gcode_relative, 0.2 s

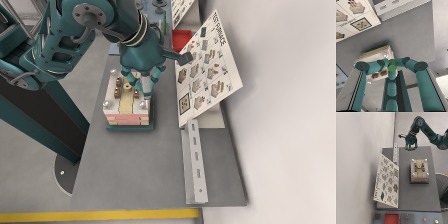R 371 173 275, 1 0 -100, -25 -97 0, 16, tips 0 -16 152, 15 9 152, -14 8 151. Base. Camera 562 -36 605, -26 47 -85, 83 56 5

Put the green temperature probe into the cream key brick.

G91 G1 X-47.9 Y16.8 Z-2.7 A-0.1 B-0.1 C7.5 S1.2
